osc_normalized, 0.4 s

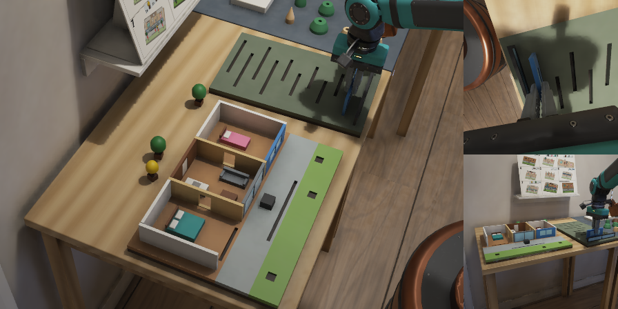R 483 -308 820, -1 0 -100, 96 -27 -1, 5. Camera 702 810 1830, 2 -66 -75, -99 -9 5

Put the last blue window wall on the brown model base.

[0.065, 0.112, 0.167, -0.008, -0.008, 0.000, 1.00]
